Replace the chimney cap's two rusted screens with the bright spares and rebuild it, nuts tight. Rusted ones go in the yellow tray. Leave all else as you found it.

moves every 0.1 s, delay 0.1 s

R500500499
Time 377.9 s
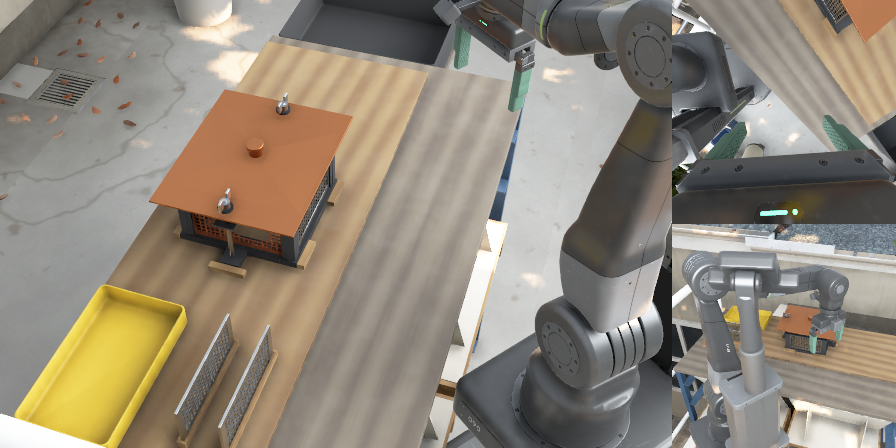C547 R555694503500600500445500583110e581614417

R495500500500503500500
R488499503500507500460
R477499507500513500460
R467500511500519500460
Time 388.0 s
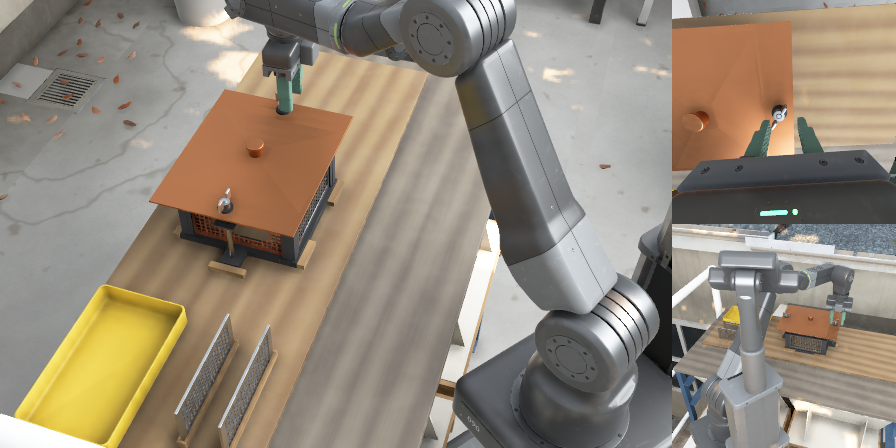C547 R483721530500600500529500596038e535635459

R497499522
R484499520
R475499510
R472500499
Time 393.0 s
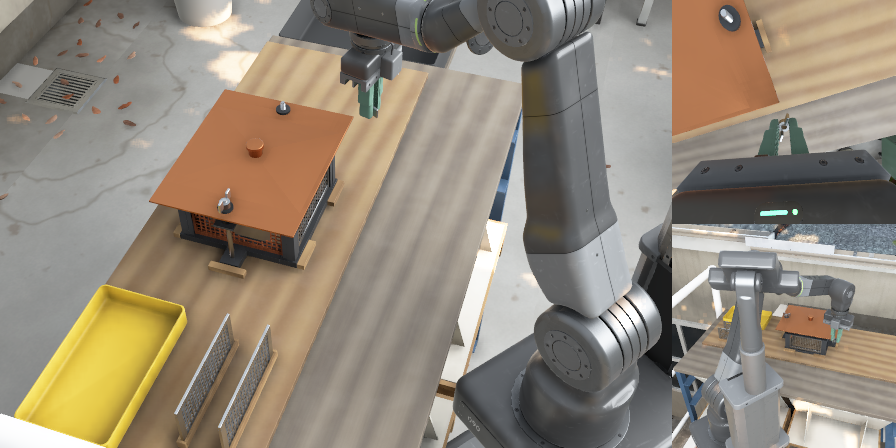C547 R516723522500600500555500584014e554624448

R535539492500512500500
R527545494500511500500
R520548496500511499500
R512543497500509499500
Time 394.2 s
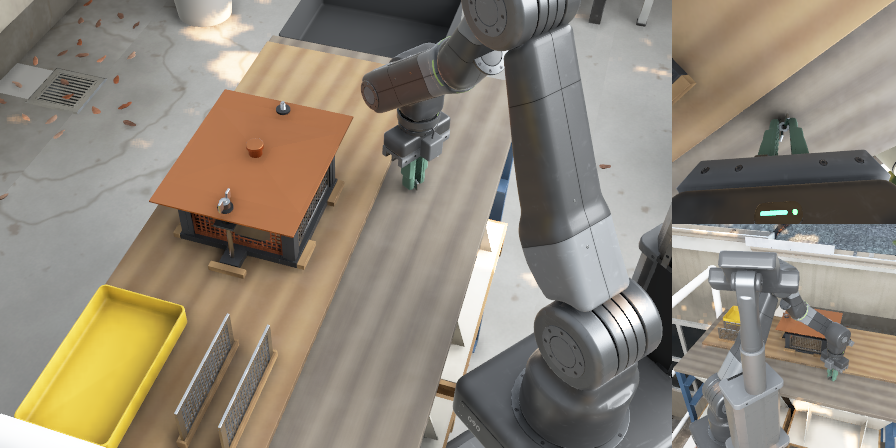C547 R533758519500600500576500565014e551630461

hold
hold
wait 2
R500491499
R500481499
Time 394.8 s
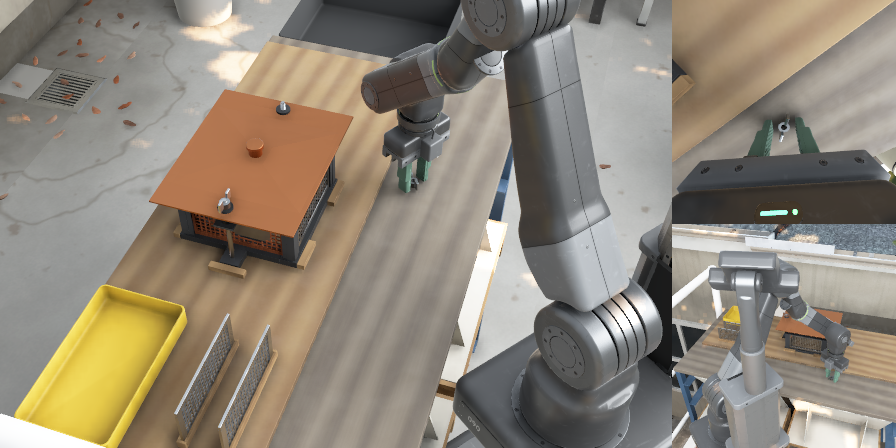C547 R533759519500600500576500565032e551630461

R499469499500505500500
R496460499500511500506
R490454501500515500500
R485453502500518500500
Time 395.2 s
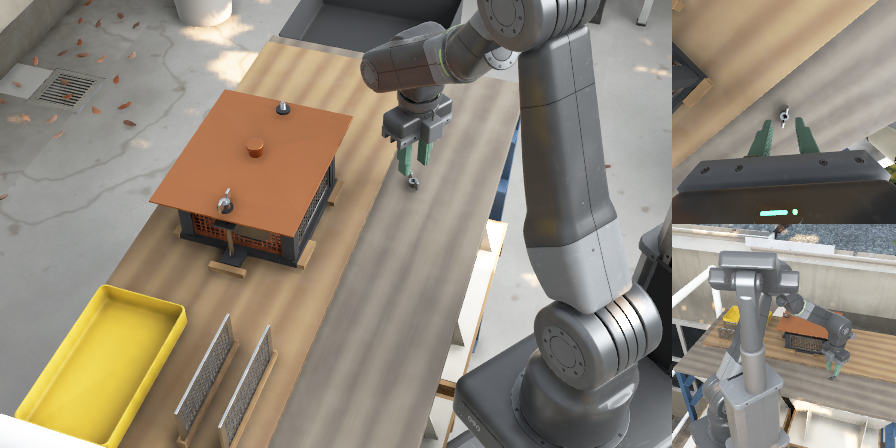C547 R532746519500600500581500559032e555625454

R477456504500520500500
R470460504500521500500
R462467506500521500500
R457473507500522500500
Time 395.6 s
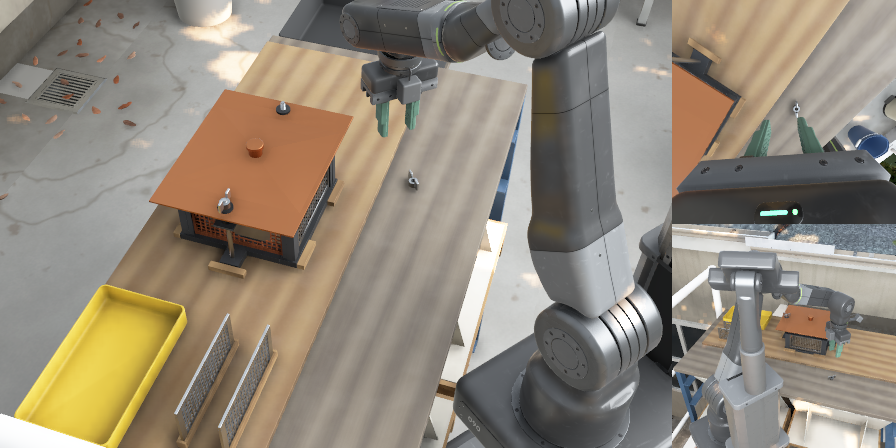C547 R522727521500600500594500533038e557623448

R454480508500522500500
R453485508500522500500
R451490508500521501500
R451494508500520501500
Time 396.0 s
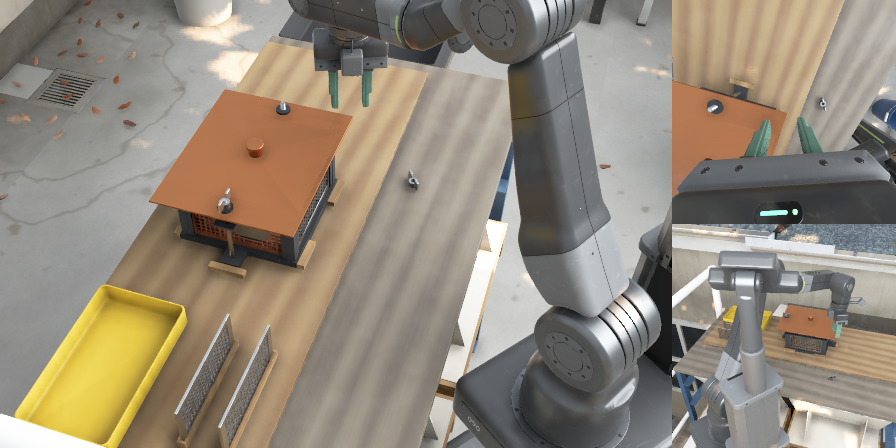C547 R503718525501600500600499501038e548626451

R453498508500518500500
R457502507501516500500
R469510504501512501500
R484516502500507501500
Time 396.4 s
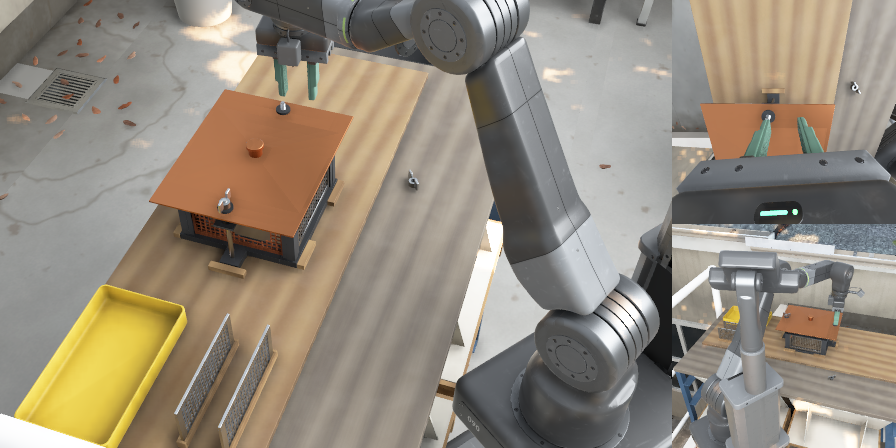C547 R482717529501600500597499474038e536634457

R495517501500503501500
R499515500
R501510499
R501507499500500500462
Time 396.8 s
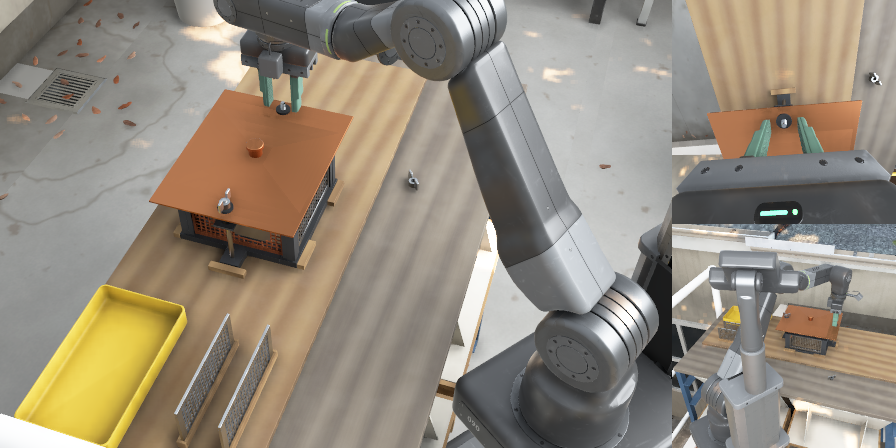C547 R478724529500600500595500467038e532637459

hold
hold
hold
hold
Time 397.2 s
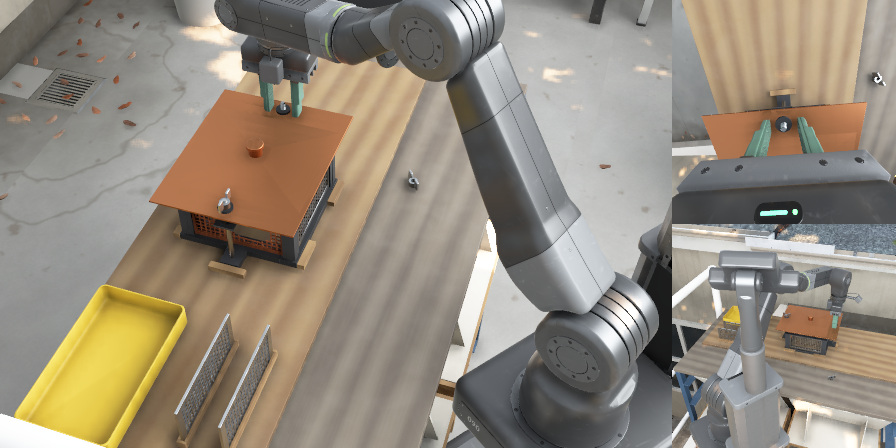C547 R478726529500600500595500467037e532638459

hold
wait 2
R500491499
R501482499
R503479498
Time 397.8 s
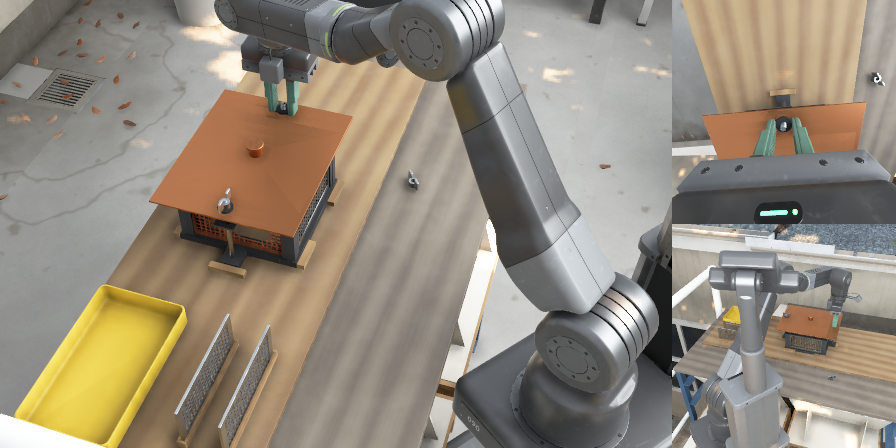C547 R478725529500600500595500467023e532638459

R508481496
R519487490
R532494483
R542499478
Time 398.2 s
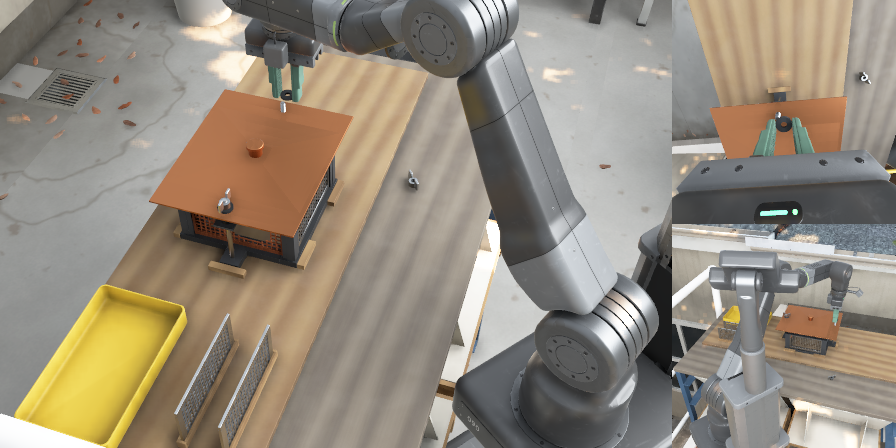C547 R482717527500600500595500467023e536634456

R546503476
R548508476
R547513477
R545519477
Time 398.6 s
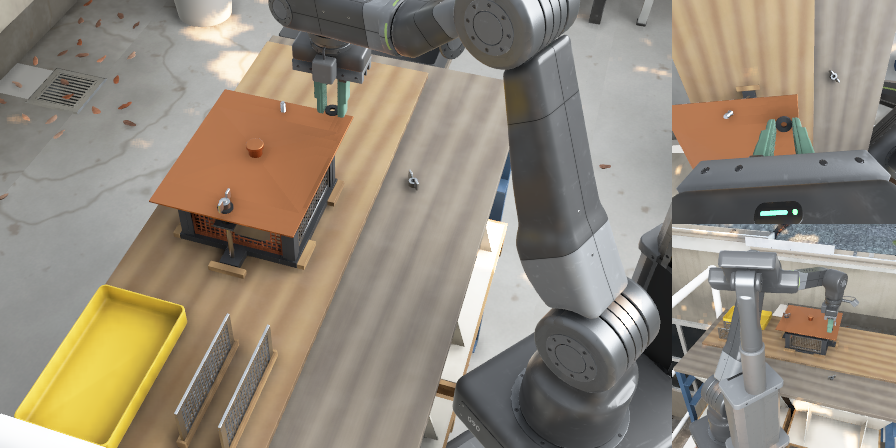C547 R501719518500600500595500467023e549624447

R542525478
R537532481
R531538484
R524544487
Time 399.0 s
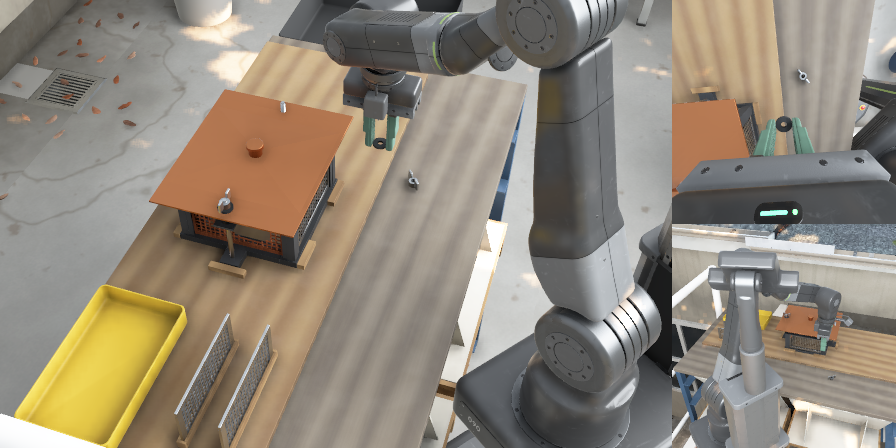C547 R519730509500600500595500467023e558620442

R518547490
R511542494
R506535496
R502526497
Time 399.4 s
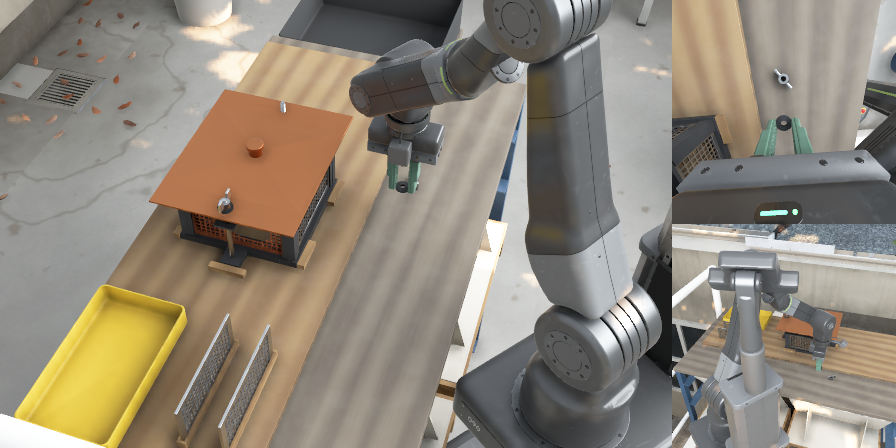C547 R527749505500600500595500467009e554623447

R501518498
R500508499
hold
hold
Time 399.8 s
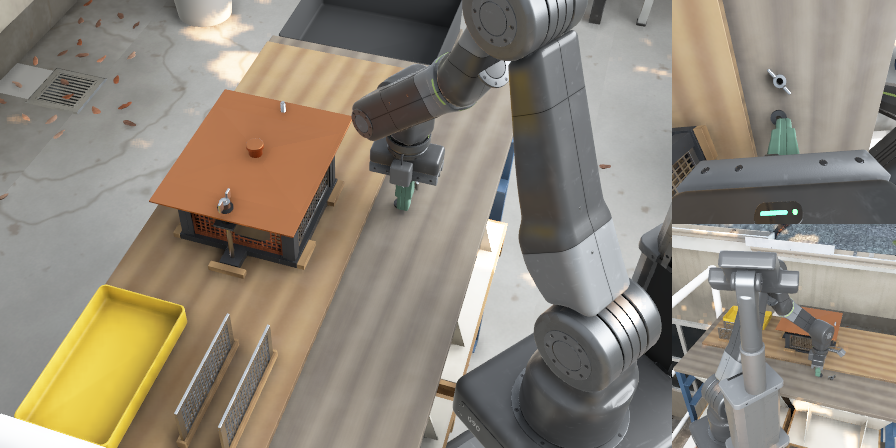C547 R528758505500600500595500467000e550626452

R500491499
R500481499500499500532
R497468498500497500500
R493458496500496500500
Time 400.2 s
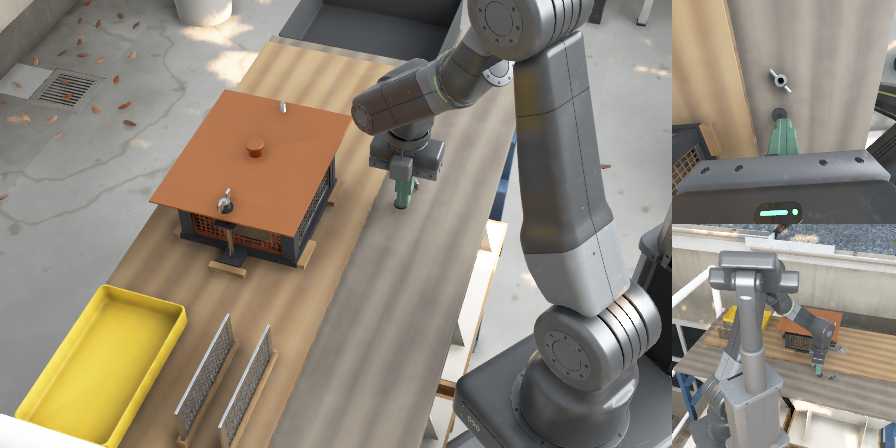C547 R528754505500600500595500468000e552624450

R487453493500495500500
R481453490500494500500
R473457487500494500500
R467463484500494500500
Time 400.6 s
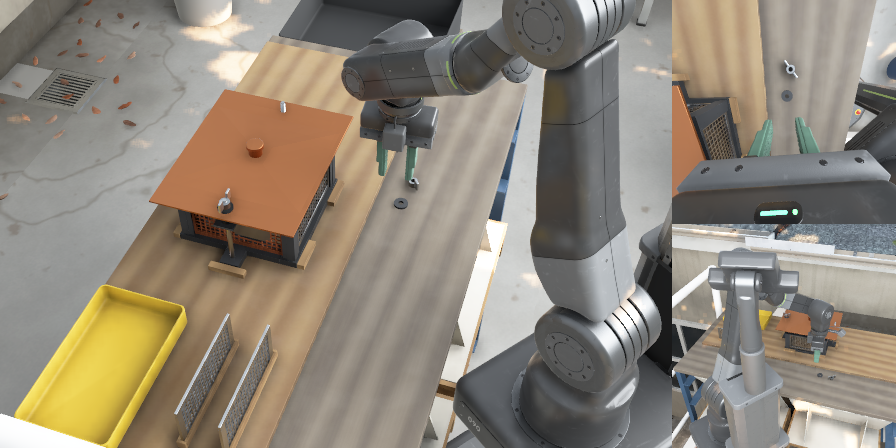C547 R522735502500600500597500475032e559619439

R462469482500493500500
R458474481500493500500
R456480479500493500500
R455484478499493500500
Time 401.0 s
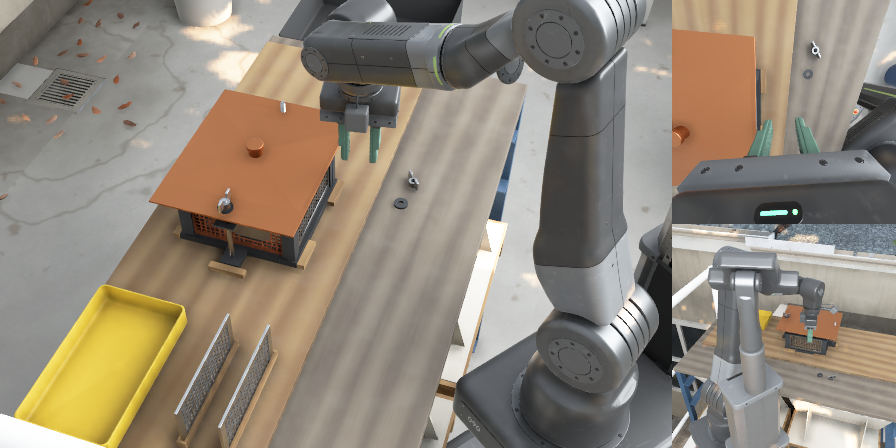C547 R506721495500600501599500485032e559618432

R454488478499493500500
R453491478500494501500
R452494478500494501500
R452495478500494501500
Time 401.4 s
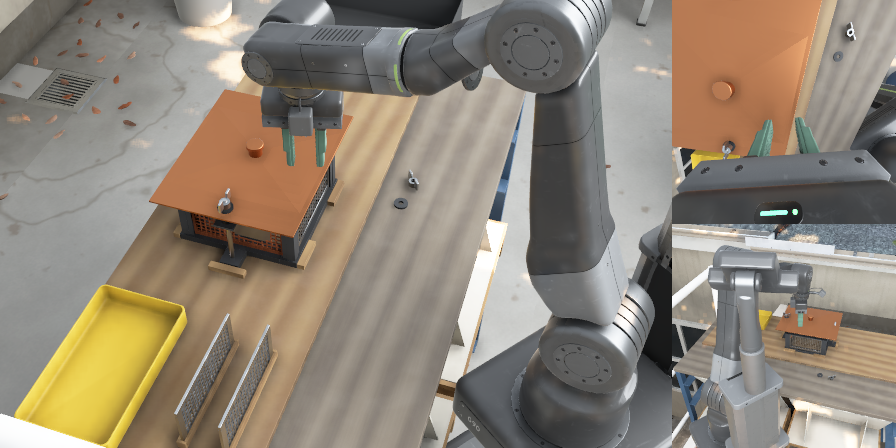C547 R486715486501600500600499495032e551620431

R453498478500494500500
R456501478500495500500
R465507483500496501500
R476513488500497501500
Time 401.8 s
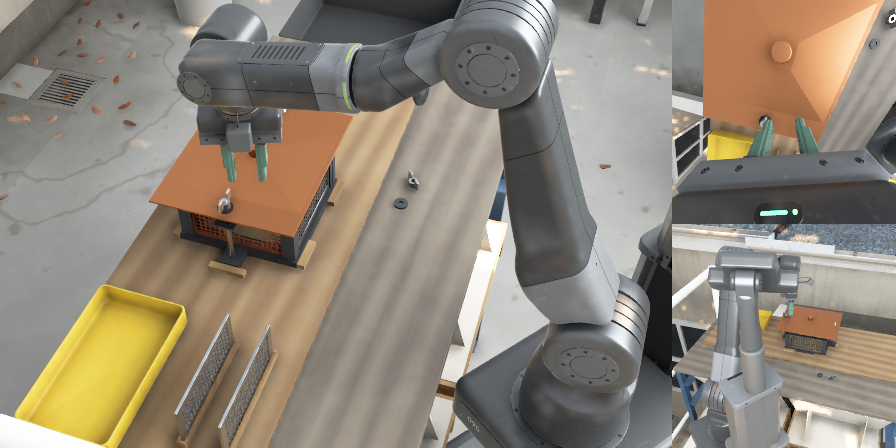C547 R465714477501600500600499503032e539624430

R489517494
R497519498
R501515500
R502510500
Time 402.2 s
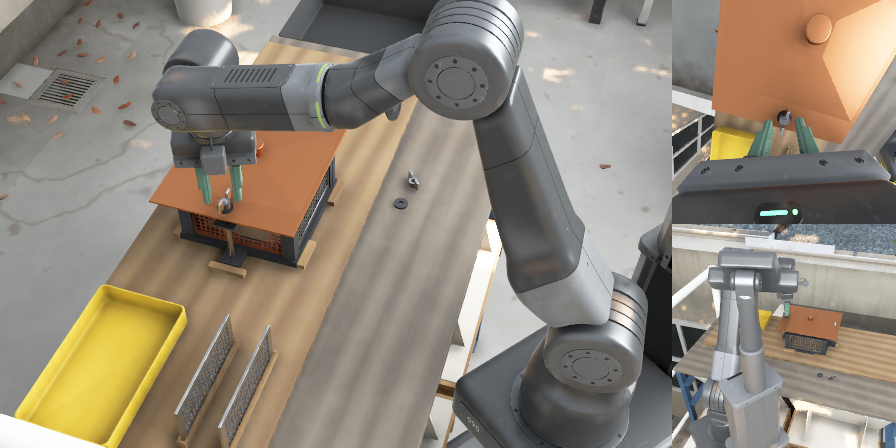C547 R458721473500600500600500506032e533627431

hold
R501501500500499500500
R501499499
R501499499500500500468
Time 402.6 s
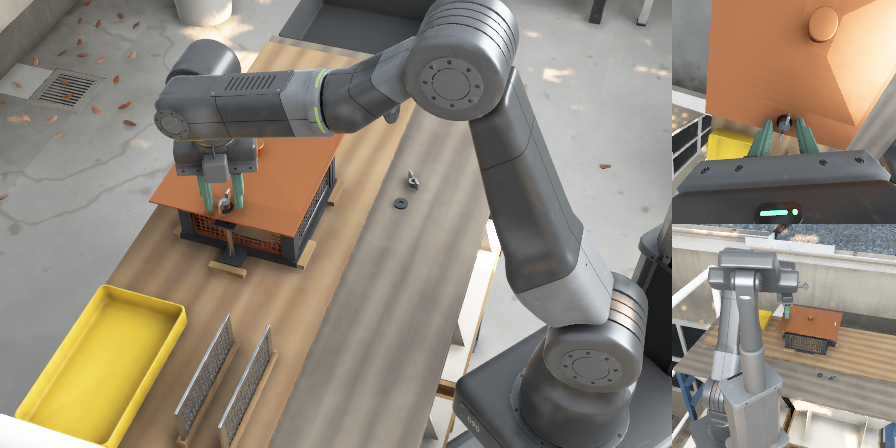C547 R458724474500600500600500507032e532628431

hold
hold
hold
hold
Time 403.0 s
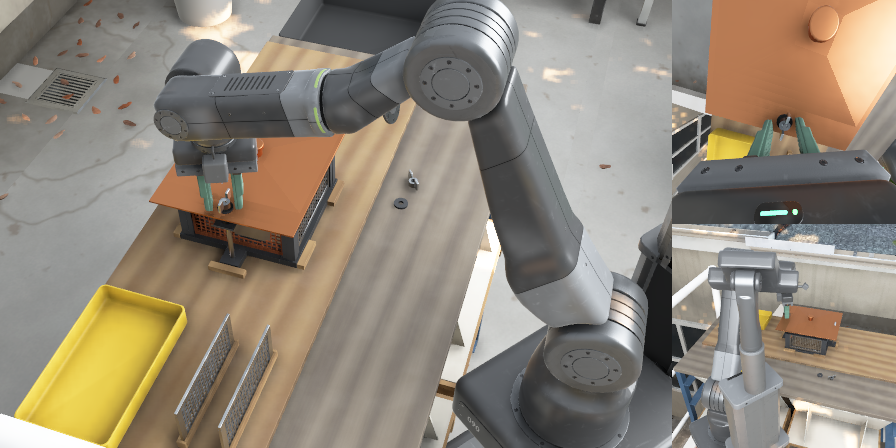C547 R458724473500600500600500507024e532628431

hold
hold
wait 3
R500499500500477501500
R500499500500454501500
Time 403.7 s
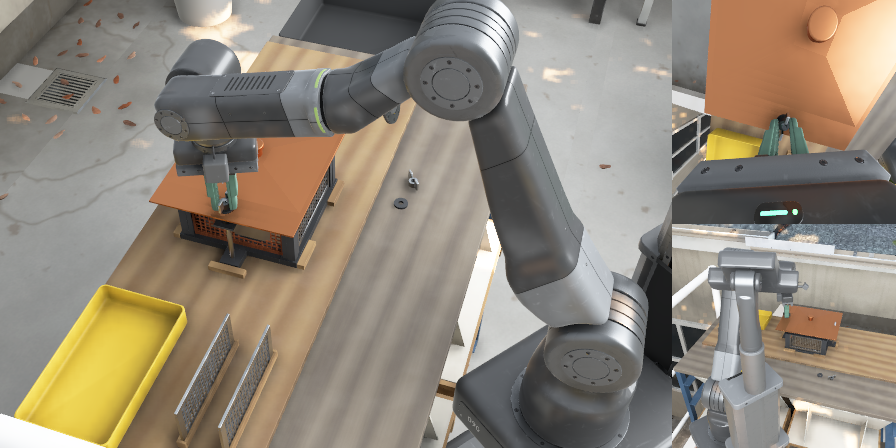C547 R459724473501600500599499510014e532628431

R500499500500444500500
R500499500500443500500
R500499499500443500500
R499499499500447500524
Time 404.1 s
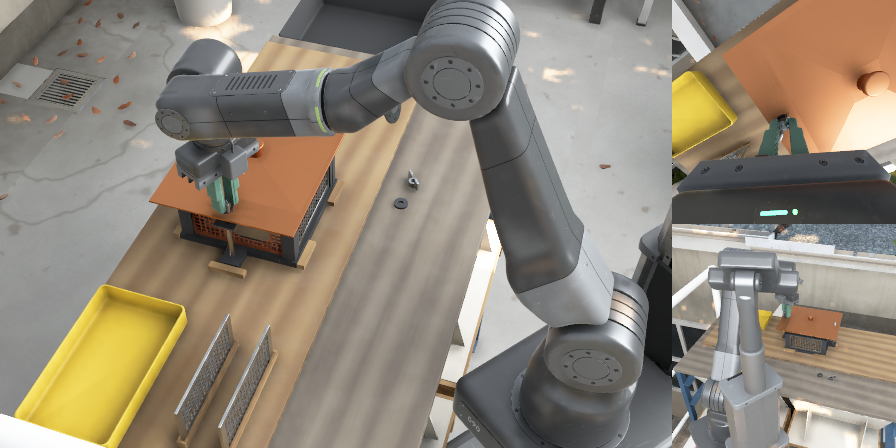C547 R459724474500600500561500579014e532628431

R499499499500467500500
R499499499500487501500
hold
R501500499500500500500
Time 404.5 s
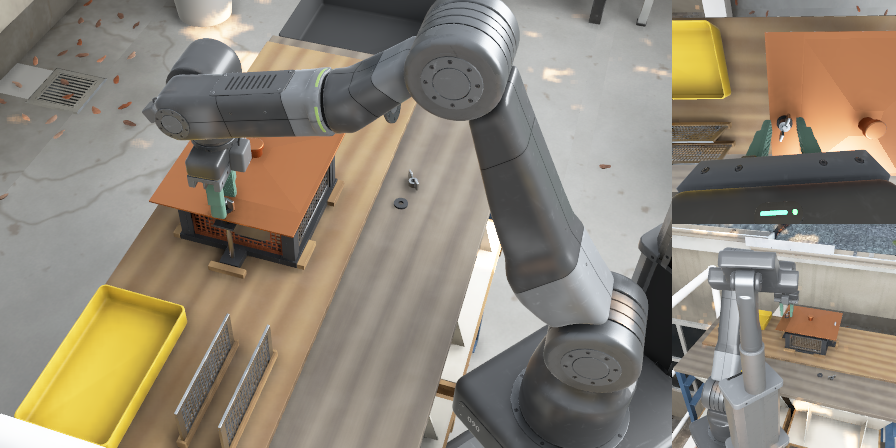C547 R458724474500600500525500597038e532628431

hold
R501499499
R501495501
R503492502
R514493503
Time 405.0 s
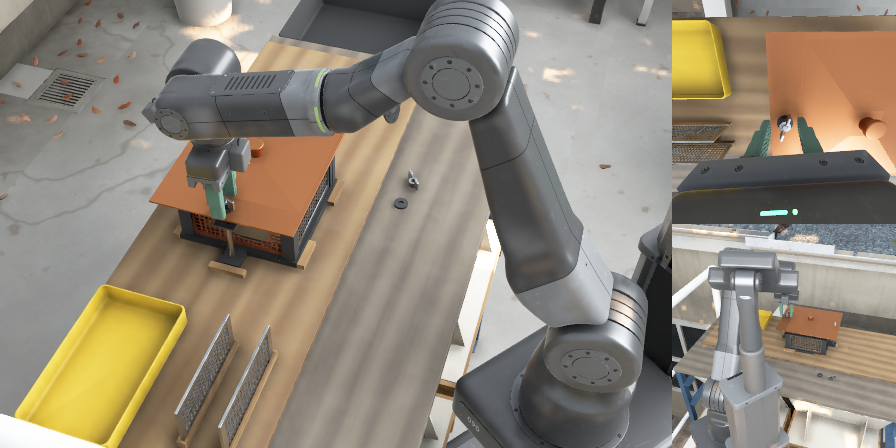C547 R458724474500600500525500597038e532628431

R523497506
R521499513
R510499520
R495499522
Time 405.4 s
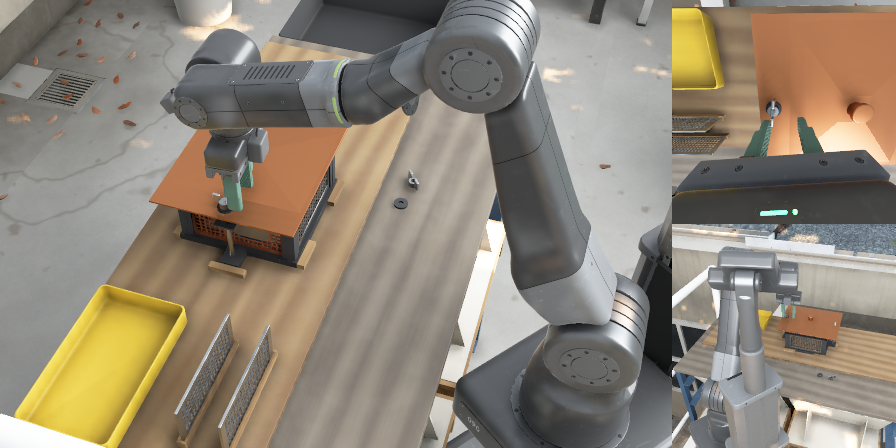C547 R465722477500600500525500597038e537625432

R483499520
R475499509
R473500498
R481500486
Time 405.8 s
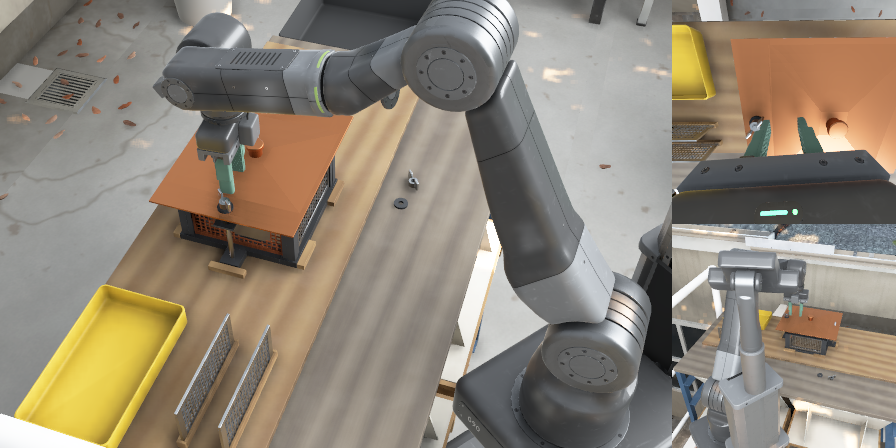C547 R460722484500600500525500597038e531629436

R492499478
R506498476
R518499479
R527499490
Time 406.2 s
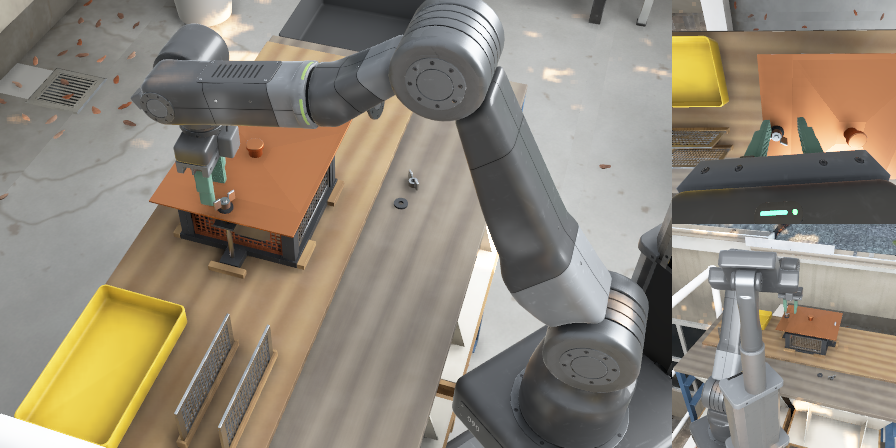C547 R455722477500600500525500597038e530629433

R529499501
R521499513
R510499521
R495499522
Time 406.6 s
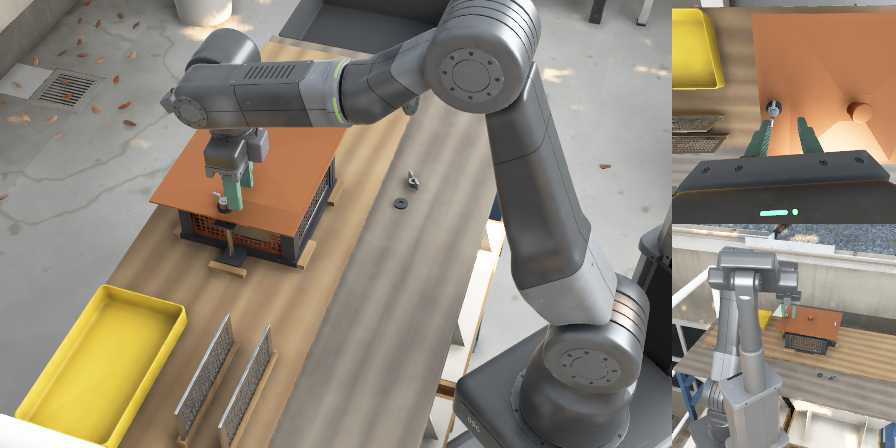C547 R465722477500600500525500597038e537625431

R484499519
R475499509
R473499499
R480500486
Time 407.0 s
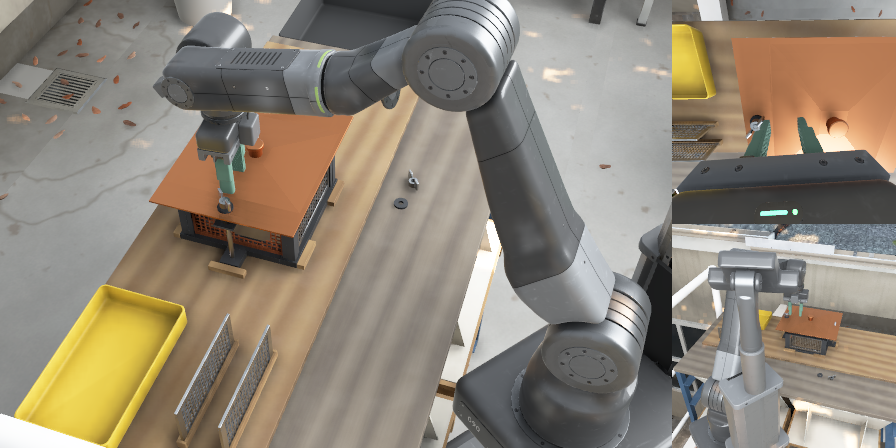C547 R460722484500600500525500597038e531629436

R492499478
R507499476
R518499479
R526499490
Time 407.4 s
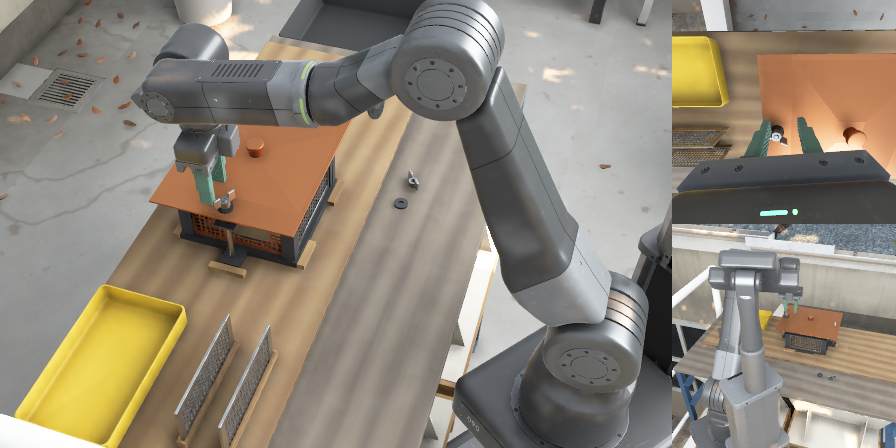C547 R455722477500600500525500597038e530629433

R529499501
R522499513
R511499521
R495499522
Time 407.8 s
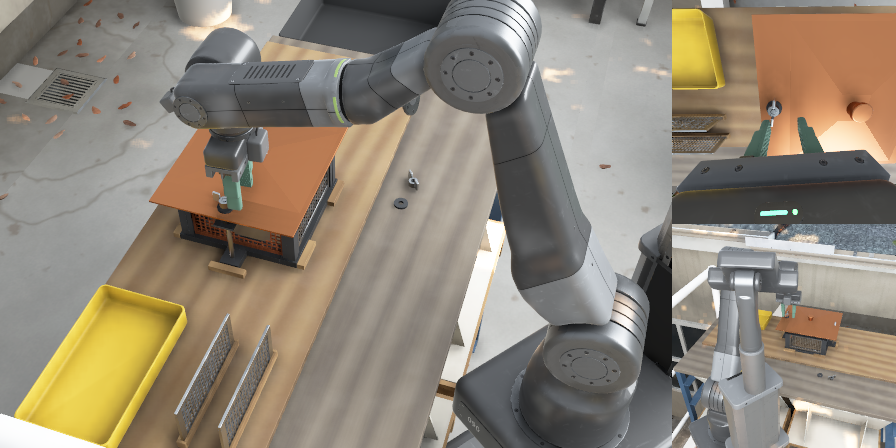C547 R465722477500600500525500597038e537625431

R483499519
R475499509
R473499499
R480499486
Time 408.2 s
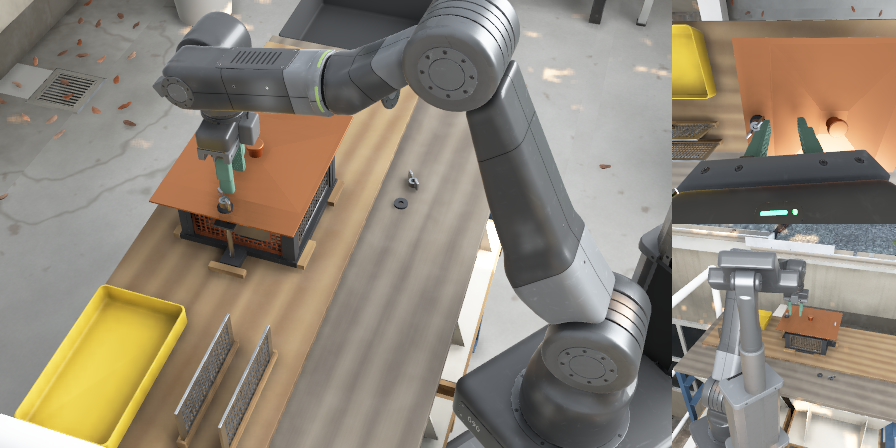C547 R460721484500600500525500597038e531629436

R491499478
R506499476
R518499479
R527499490
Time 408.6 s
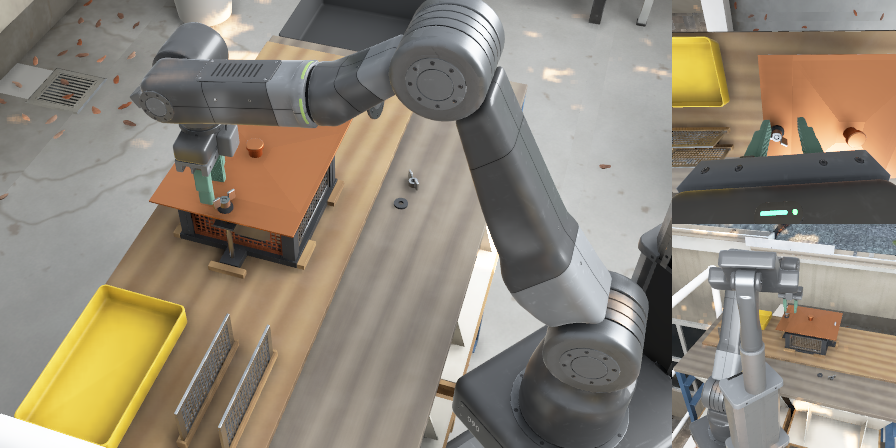C547 R455721477500600500525500597038e530629433

R529499501
R522499513
R511499521
R495499523
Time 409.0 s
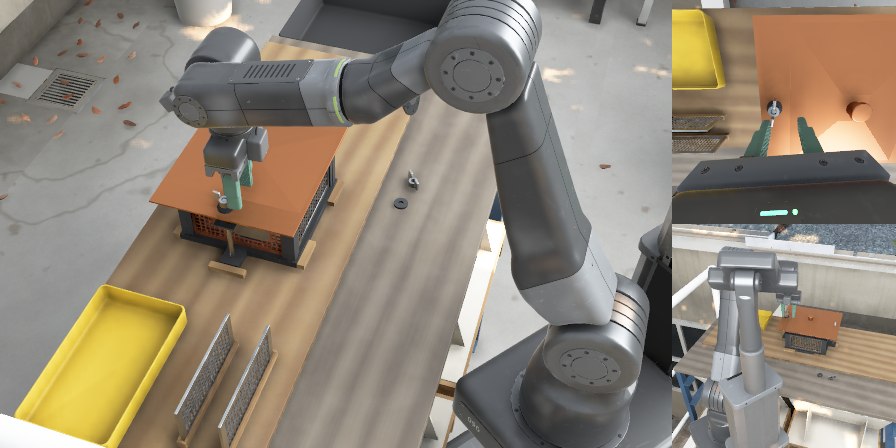C547 R465721477500600500525500597038e537625431

R483499520
R475499509
R474499498
R480499486
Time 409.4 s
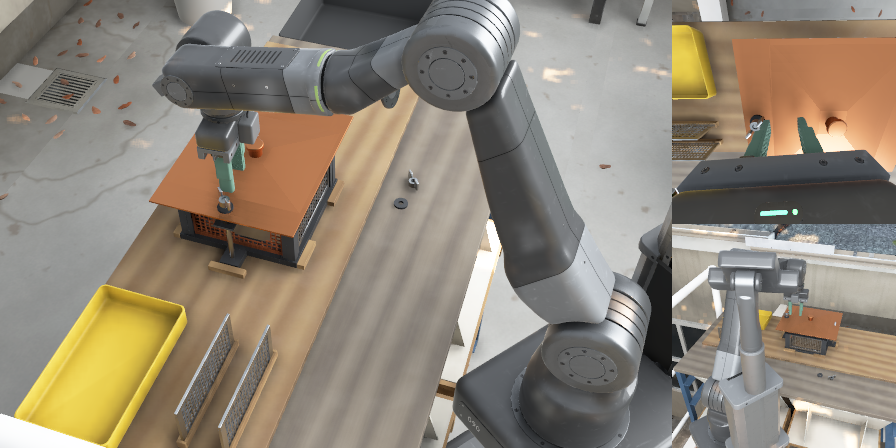C547 R460721484500600500525500597038e531629436

R491499478
R506499476
R517499479500500500494
R519499489
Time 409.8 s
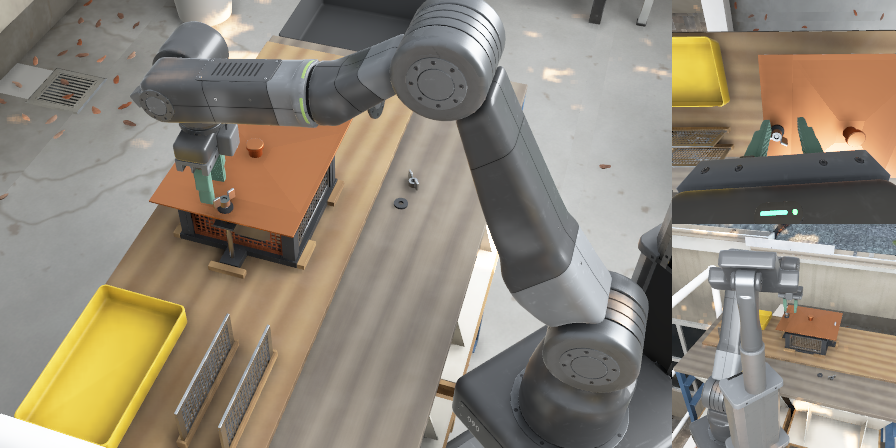C547 R455721477500600500525500597038e530629433

R514500497
R503503499
R494506497
R494505497
